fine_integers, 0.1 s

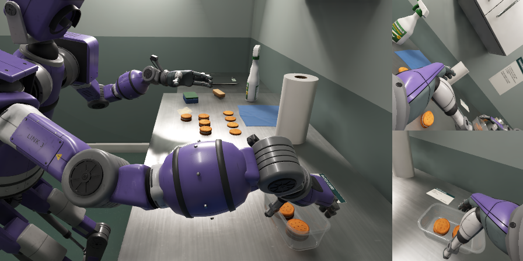R 705 -291 56, -1 34 -94, 98 17 5, 96, tips 15 -13 123, 21 105 124, 4 106 125, -13 108 121. L 495 237 188, 38 -93 -3, -93 -38 -3, 96, tips 15 21 118, 21 -115 119, 4 -116 120, -12 -116 116. Camera 474 -729 450, 3 90 -43, 100 -3 1
70488,-29090,5630,-18475,-22172,-3790,9600,1491,-1331,12258,2097,10459,12436,397,10602,12514,-1252,10822,12112,49503,23652,18810,15063,-10493,14925,9600,1500,2092,11797,2095,-11477,11908,399,-11575,12028,-1250,-11637,11642

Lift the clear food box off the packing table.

70409,-28618,4738,-18468,-22174,-3807,9600,1492,-886,12403,2100,10161,12532,397,10101,12508,-1252,10278,12152,49528,23677,18828,15064,-10493,14926,9600,1556,2093,11777,2092,-11520,11887,444,-11570,12013,-1259,-11652,11599
